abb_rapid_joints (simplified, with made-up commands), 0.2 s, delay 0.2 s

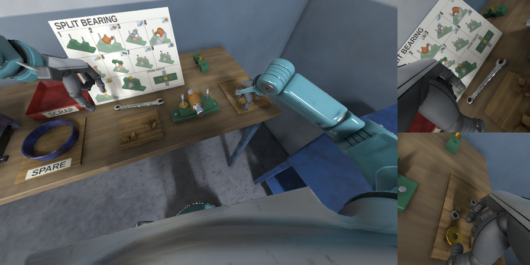R joints 46 49 -38 118 32 -89 56, 524 -280 32, 0 0 -100, 98 -21 0, 27, tips 16 18 107, 16 76 107, 6 43 74. L joints 99 60 -75 124 69 -79 53, 496 216 181, 0 0 -100, -98 21 0, 40, tips 16 -9 124, 15 -84 126, 6 -43 74. Torso joints 258. Base. Camera 156 -14 448, 52 -11 -85, -20 -98 0
T_ROB_R: MoveAbsJ [46.3,49.3,-38.5,117.8,31.9,-89.0,56.1], v10, fine, tool0;
T_ROB_R: g_MoveTo 27.0;
T_ROB_R: Set_thumb [16.4,17.8,106.6];
T_ROB_R: Set_index [16.2,76.1,107.4];
T_ROB_R: Set_middle [5.9,43.4,74.1];
T_ROB_L: MoveAbsJ [99.3,59.7,-75.0,123.8,68.9,-79.3,52.7], v10, fine, tool0;
T_ROB_L: g_MoveTo 39.7;
T_ROB_L: Set_thumb [15.6,-8.9,124.4];
T_ROB_L: Set_index [15.3,-83.9,125.5];
T_ROB_L: Set_middle [6.2,-43.3,74.3];
Set_torso [257.8];
Set_base [0.0,0.0,0.0];

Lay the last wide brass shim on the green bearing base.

T_ROB_R: MoveAbsJ [45.0,49.4,-38.8,117.3,30.8,-87.6,56.2], v30, fine, tool0;
T_ROB_R: g_MoveTo 27.1;
T_ROB_R: Set_thumb [16.3,17.6,106.5];
T_ROB_R: Set_index [16.4,75.7,107.4];
T_ROB_R: Set_middle [5.9,43.4,74.2];
T_ROB_L: g_MoveTo 39.5;
T_ROB_L: Set_index [15.4,-84.2,125.5];
T_ROB_L: Set_middle [6.2,-43.3,74.4];
Set_base [0.2,0.3,0.0];
